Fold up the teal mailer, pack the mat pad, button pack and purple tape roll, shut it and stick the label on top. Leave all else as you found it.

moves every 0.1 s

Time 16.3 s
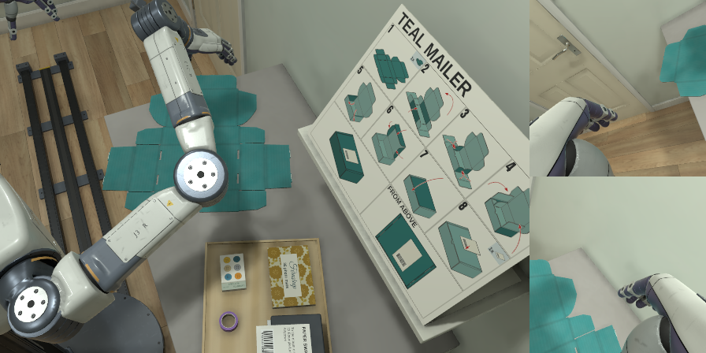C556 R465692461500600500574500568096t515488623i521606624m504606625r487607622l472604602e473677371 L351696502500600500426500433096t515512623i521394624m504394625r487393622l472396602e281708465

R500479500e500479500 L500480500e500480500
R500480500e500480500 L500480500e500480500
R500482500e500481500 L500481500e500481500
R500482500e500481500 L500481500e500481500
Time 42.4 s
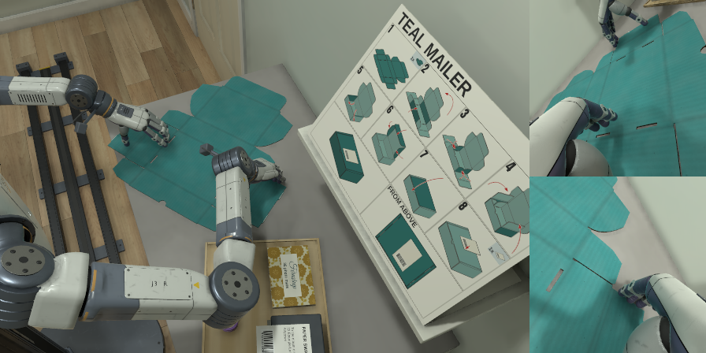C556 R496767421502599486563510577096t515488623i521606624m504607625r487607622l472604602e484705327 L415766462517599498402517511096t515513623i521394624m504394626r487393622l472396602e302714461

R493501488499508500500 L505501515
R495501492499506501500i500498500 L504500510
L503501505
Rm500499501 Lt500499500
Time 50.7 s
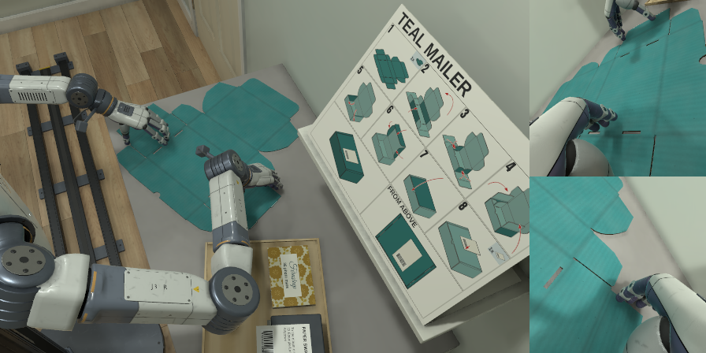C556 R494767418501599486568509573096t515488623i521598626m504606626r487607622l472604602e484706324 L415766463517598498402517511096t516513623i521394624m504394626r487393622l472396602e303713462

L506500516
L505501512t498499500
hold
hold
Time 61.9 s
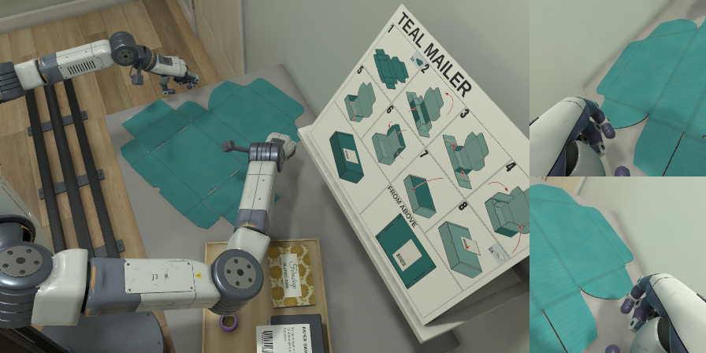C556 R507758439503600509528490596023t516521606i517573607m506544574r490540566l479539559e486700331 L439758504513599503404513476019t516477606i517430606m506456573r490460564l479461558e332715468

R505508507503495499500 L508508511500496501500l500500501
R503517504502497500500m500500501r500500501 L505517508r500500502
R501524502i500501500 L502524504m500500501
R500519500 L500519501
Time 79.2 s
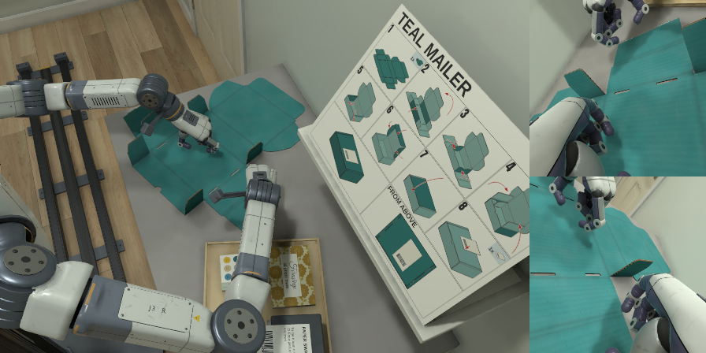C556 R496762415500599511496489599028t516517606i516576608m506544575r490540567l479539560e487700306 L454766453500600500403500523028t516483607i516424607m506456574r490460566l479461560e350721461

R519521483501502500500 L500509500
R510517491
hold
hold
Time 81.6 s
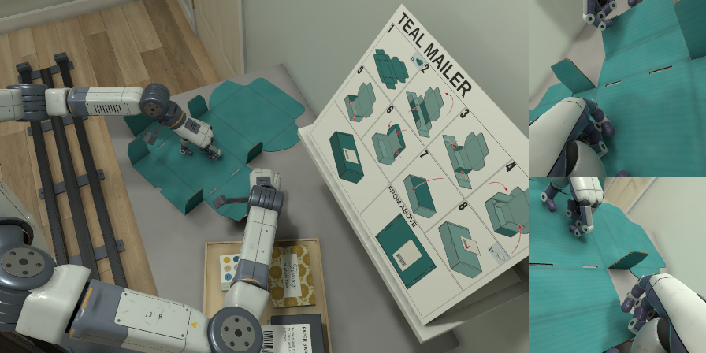C556 R497761414501599512497488599028t515517607i516576608m506544575r490540567l479539560e486701306 L455772453501600501403501523027t516482607i516425607m506456574r490460566l479461560e350723460

R480489523 Li500498502
R478495525e502500517
R479500524e500503517
R481505521e498506517 Li499498502
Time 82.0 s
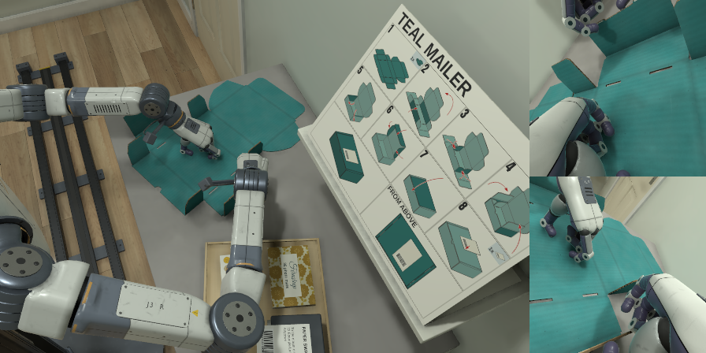C556 R488756422500599512497488599024t520521605i516576608m506544575r490540567l479539560e487700312 L455772453502600500403501523027t516482606i517424607m506456574r490460566l479461560e350723460

R483508519t500498501
R488508514t499497501
R495504507t498496501
R507490497t498497501 Li499497502
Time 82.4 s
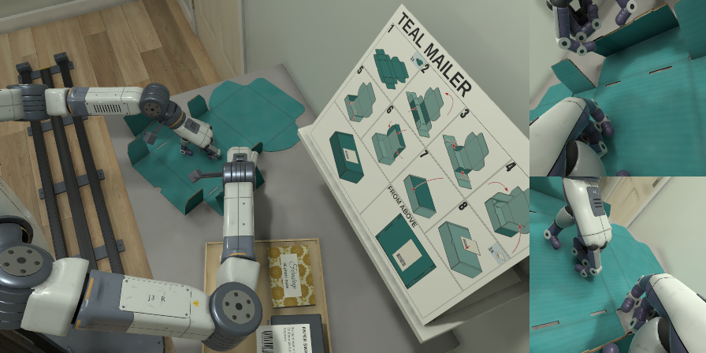C556 R482757427500599512497488599026t519519606i516576608m506544575r490540567l479539560e486703317 L455772453501600500403501523027t516482606i516424607m506456574r490460566l479461560e350723460

R515475489t498497501
R517463488t498498501
R512461492t498500500
R507474498
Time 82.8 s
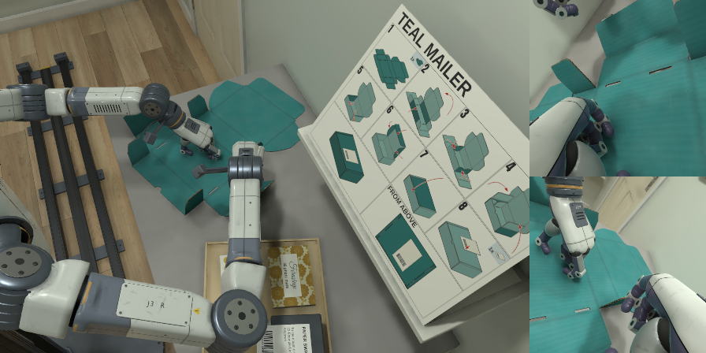C556 R487744423501599513497487599029t516516607i516576608m506544575r490540567l479539560e489696311 L455772453501600500403501523027t516482606i516424607m506456574r490460566l479461560e350723460

R503491501
Lt500501501
hold
Li499496502
Lt500502501
R503503502
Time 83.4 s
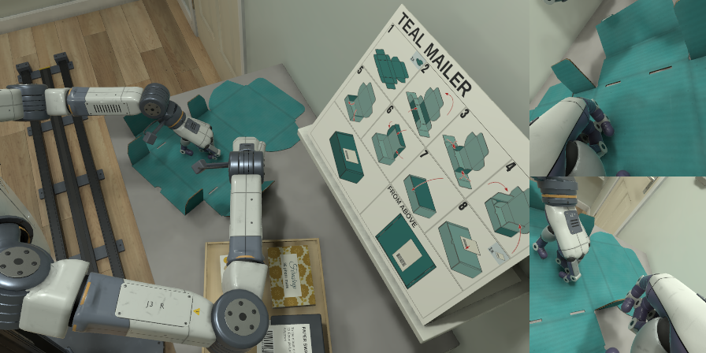C556 R487741422500599512497488599028t516517606i516576608m506544575r490540567l479539560e489695311 L455772453501600500403501523027t516482606i516424607m506456574r490460566l479461560e350723460

R504504502
R505505503
Lt501502500
hold
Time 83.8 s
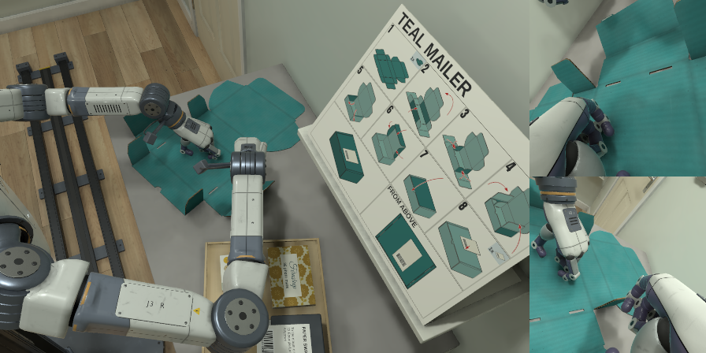C556 R488742423500599512497488599028t516517606i516576608m506544575r490540567l479539560e489695311 L455772453501600500403501523027t516482606i516424607m506456574r490460566l479461560e350722460

hold
Li499495502
Rt501498505i500504507m500500505
Rt503491513i501514515m499503523
Rt499481516i502523515m499525543 Lt501502501
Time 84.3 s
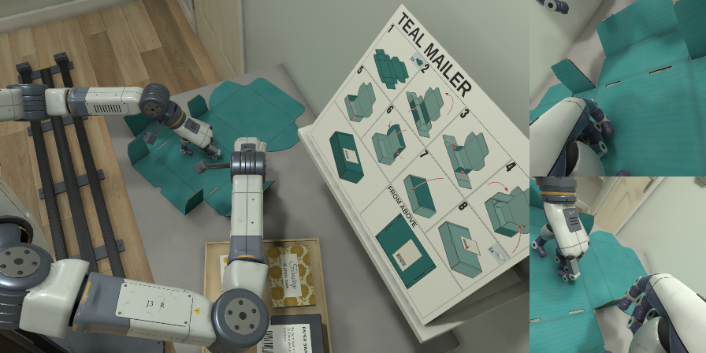C556 R488742423500599512497488599039t518511616i516587620m506544591r490540567l479539560e489695311 L455772453501600500403501523027t516482606i516424607m506456574r490460566l479461560e350722460

Rt500476511i504523508m500557542
Rt500480504i506511503m501558525
Rt500490500i505504500m501534506 Li499495502
Rt498496499i503501500m501514500
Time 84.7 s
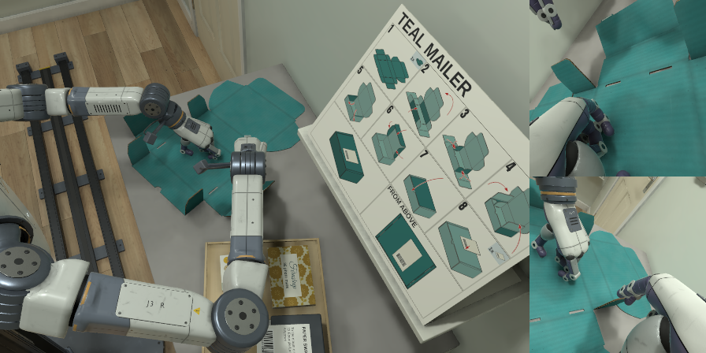C556 R488742423500599512497488599096t517489623i523605625m506603626r490540567l479539560e489695311 L455772453501600500403501523027t516482606i516424607m506456574r490460566l479461560e350722460

Lt501503501
R500502501500499500500t499508501i501491501m500493500
R492502498500494497500t500516501i501488501m500489499
R484502494500490494500t500515501i500487500m500489499
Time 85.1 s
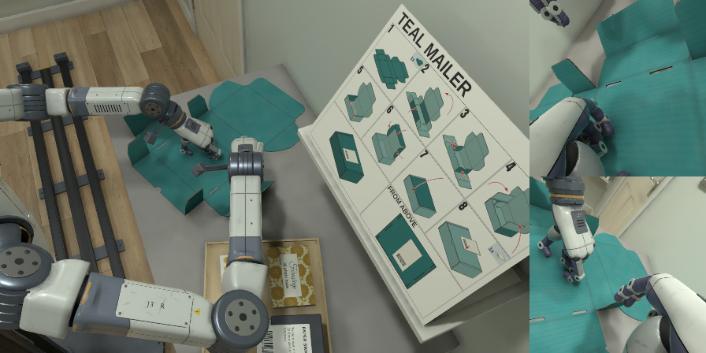C556 R486742422502599513492488599081t516500625i524595626m506596625r490540567l479539560e489695311 L455772453501600500403501523028t516483606i516423607m506456574r490460566l479461560e350722460

R480501492501487492500t500512500i500490500m500488500
R480501492501487492500t499513500i500488500m500487500
R480502492501487492500t500514500i500488500m500488500
R481502492501487492500t500512500i500489500m500488500
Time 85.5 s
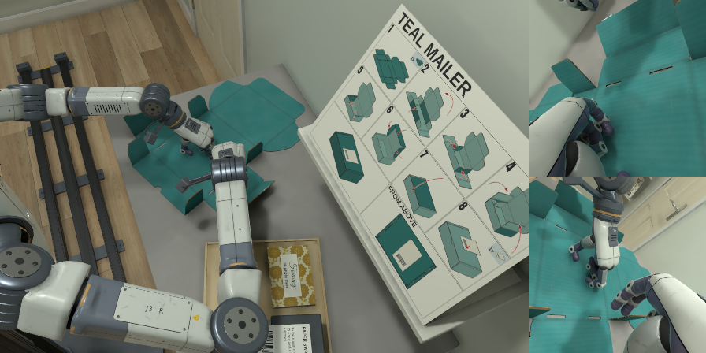C556 R477742418512598516472488595050t515515625i524580626m506582625r490540567l479539560e489695307 L455772453501600500403501523028t516483606i516423607m506456574r490460566l479461560e350722460

R480501492501487492500t500510500i500488500m500488500 Lt500502501
R480501493501487493500t500509500i500488500m500488500e501496495
R480502493501487492500t500509500i500488500m500488500e501496496
R481502492501487492500t500508500i500494500m500495500 Li499496503
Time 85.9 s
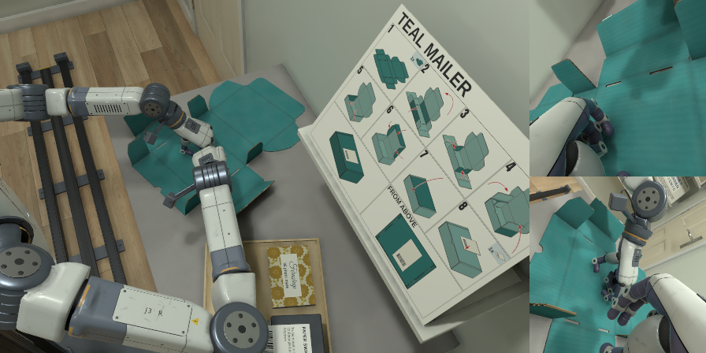C556 R468741414520596521454491588024t515527625i524565626m506566625r490540567l479539560e489694305 L455772453501600500403501523028t516483607i516423607m506456574r490460566l479461560e350723460

R480502492501487492500t500504500i500496500m500495500
R480501492501487493500t500500499m500499500
R480502492501487493500t501505498i500495499m500496499r500500499l500500499 Li499496502
R482502492501487492500t500501500i500498500m500499500l501500500
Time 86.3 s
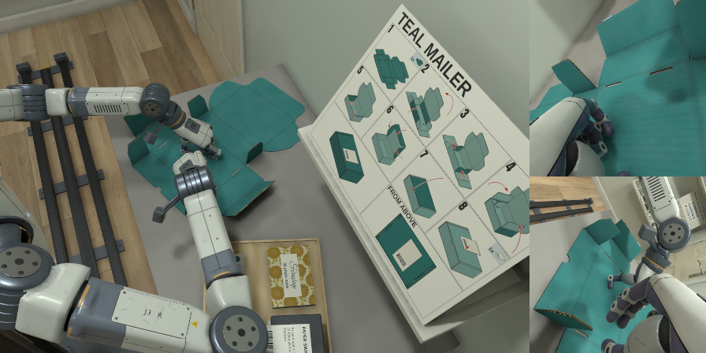C556 R460741410527592527438495578016t515531623i524561625m506563625r490540566l479539559e489693303 L455772453502600500403502523028t516483607i516423608m506456574r490460566l479461560e350723460

R483504493500488493500t500508499i499496499m500496499r500500498l500500499 Lt501501501
R486506495500490494500t501513497i499494498m500494498r500500497l500500497
R490510497500493496500t500499500i500502500m500500501r500500501l500500501 Li499497502
R495514498500496498500m500503501l500500501
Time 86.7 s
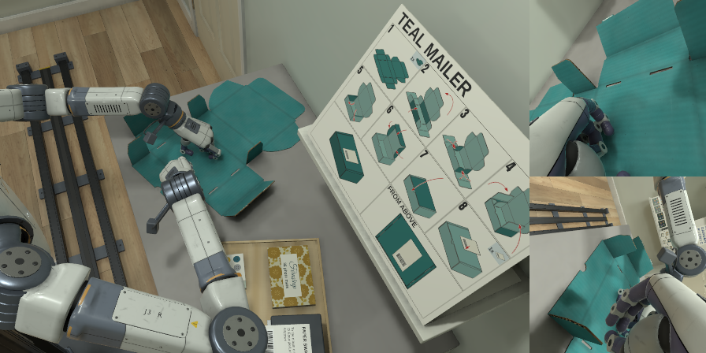C556 R454744408531590531428500569008t516537623i523559625m506560625r490540565l479539559e489694302 L455772453502600500403502523028t516483607i516423608m506456574r490460566l479461560e350723460

R499517500t499492502r500500502
R501519501
R502519502
R502518502
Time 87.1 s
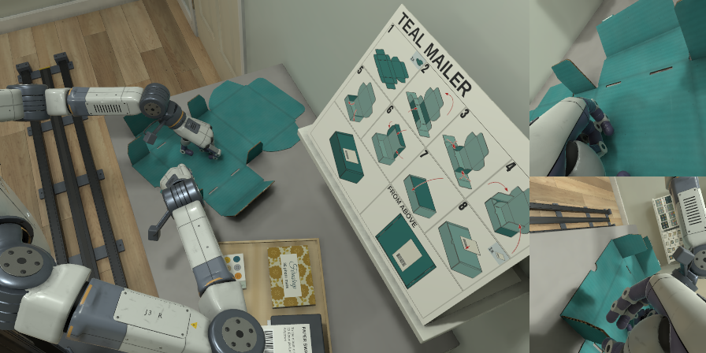C556 R453750408531590531428500569017t515531624i524562625m506563625r490540566l478539559e488697302 L455772453502600500403502523028t516483607i516423608m506456574r490460566l479461560e350723460

R503515502
R503514501 Lt500501501i499498502
R502513501
R501512502
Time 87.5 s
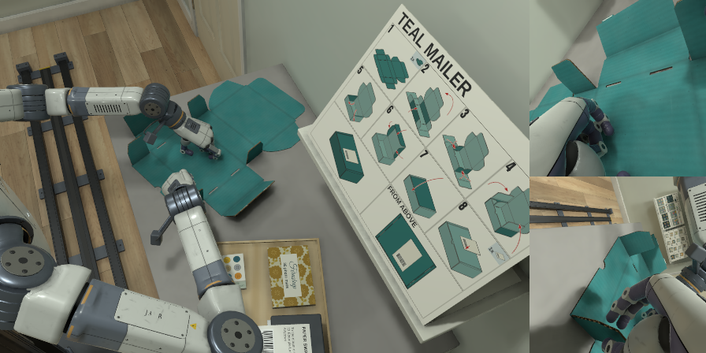C556 R453755408531590531428500569017t515531624i524562625m506563625r490540566l478539559e487699302 L455772453502600500403502523028t516483607i516423608m506456574r490460566l479461560e350723460

R502508502
Lt499500500
hold
Rt500505500i500496500m500495500
hold
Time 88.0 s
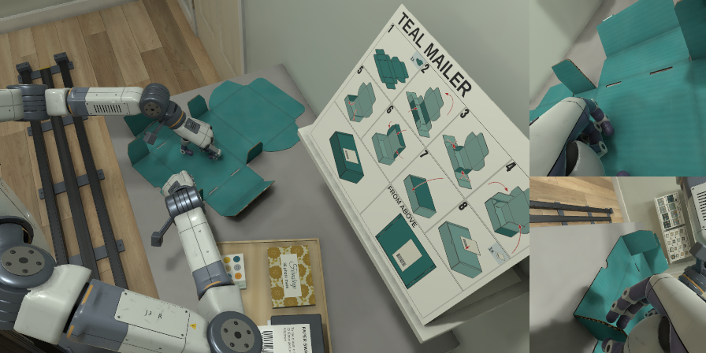C556 R453757408531590532428500569015t515532624i524562625m506562625r490540566l478539559e486700302 L455772453502600500403502523028t516483606i516423608m506456574r490460566l479461560e350723460

Ri500495500m500495500 Li499499502
Rt500504500i500495500m500495500
Ri500495500m500495500
Rt500504500i500495500m500495500
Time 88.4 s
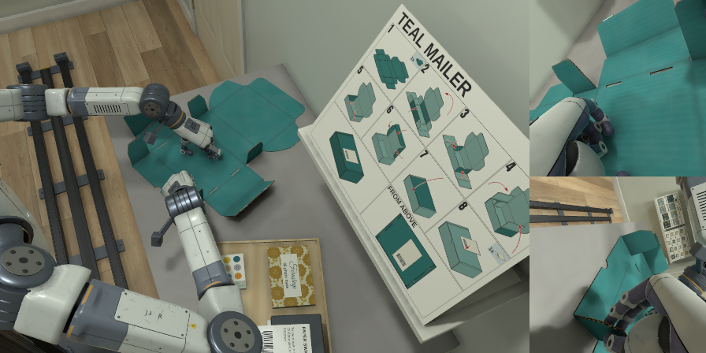C556 R453757408531590532428500569003t515537624i524555626m506555625r490540566l478539559e486700302 L455772453502600500403502523028t516483606i516423608m506456574r490460566l479461560e350723460

Rt500504500i500495500m500495500 Li499499501
Rt500505499i499498499m500499499 Lt499500501i500499501
Rt501512495i498495497m500496497r500500497l501500498
Rt502520491i498492495m499493495 Li500500501
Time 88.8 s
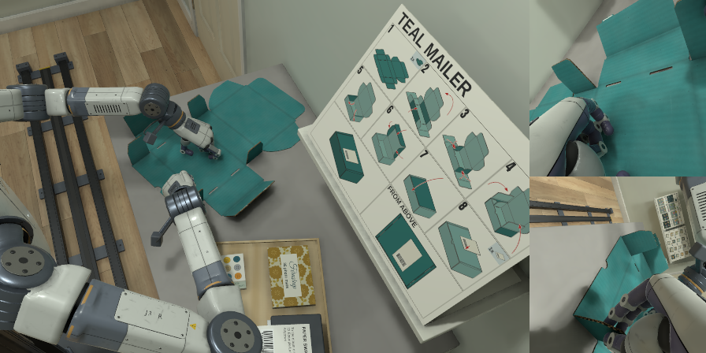C556 R453757408531590531428500569000t515539624i523554626m506553625r490540566l478539559e486700302 L455772453502600500403502523028t516482606i516423607m506456574r490460566l479461560e350723460

R503501503i498491496r500500497l501501497
R505498505t502518493i498490496m499491496r500500497
R508495509r500500497l501500498
R511494513r500500497l500500498
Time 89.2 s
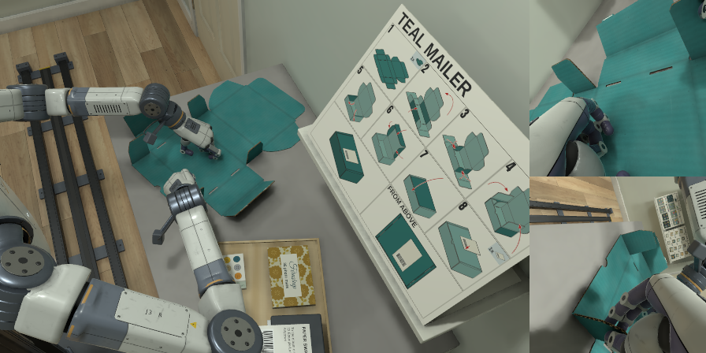C556 R454756409530590531428500569000t515540624i524554625m506553625r490540562l479540556e487699303 L455772453501600500403501523028t516482606i516423607m506456574r490460566l479461560e350723460

R514494516r500500497l500500498 Li500501502
R517496518
R517497520i498491497m499491495r500501497l500501498 Lt499501501
R518500521 Lt499502501
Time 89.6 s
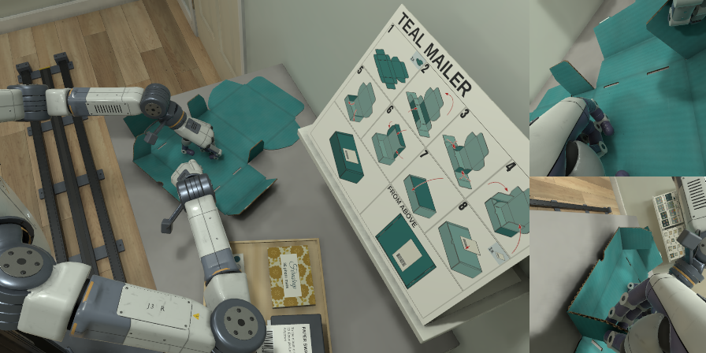C556 R459753415530590531428500569000t516540624i524552625m506553626r490540559l479540553e488698308 L456772453502600500403502523027t515482606i516423607m506456574r490460566l479461560e350723460

R519503521e503496515
R519508520t500518493i498492497m500490494r499501499l500501498 Li500501501
R519512519
R517515518
